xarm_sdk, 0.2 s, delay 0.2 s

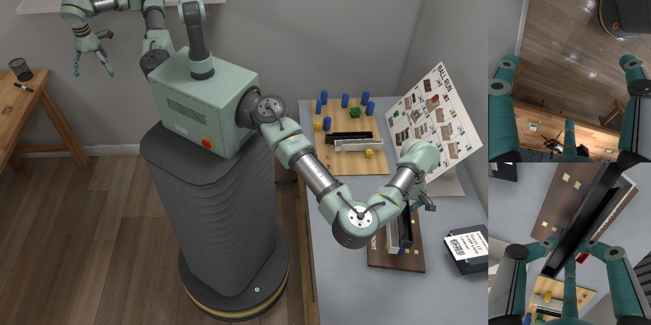R 166 -606 139, 1 -4 -100, -44 90 -4, 27, tips 0 -27 147, 15 10 146, -16 10 145. L 49 607 280, 0 0 -100, 0 -100 0, 142, tips 0 82 147, 71 -41 147, -71 -41 147. Base. Camera -608 -653 1170, 49 42 -77, 58 -81 -7
right.set_servo_cartesian([165.9, -605.8, 138.5, -177.6, -0.8, -153.7])
right.set_gripper_position(159)
right.move_thumb(0.0, -26.7, 147.5)
right.move_index(14.8, 10.4, 145.7)
right.move_middle(-16.0, 10.3, 145.5)
left.set_servo_cartesian([49.3, 606.9, 279.9, 179.9, 0.2, -0.1])
left.set_gripper_position(850)
left.move_thumb(0.0, 82.0, 146.6)
left.move_index(71.1, -41.1, 146.5)
left.move_middle(-71.1, -41.0, 146.5)
base.move(0.0, 0.0, 0.0)

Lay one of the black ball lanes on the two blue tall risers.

right.set_servo_cartesian([166.6, -606.1, 130.5, -177.6, -0.5, -153.6])
right.set_gripper_position(66)
right.move_thumb(0.0, -14.9, 143.0)
right.move_index(12.4, 3.7, 143.3)
right.move_middle(-13.6, 2.8, 143.0)
left.set_servo_cartesian([49.3, 606.8, 280.0, 179.9, 0.1, -0.1])
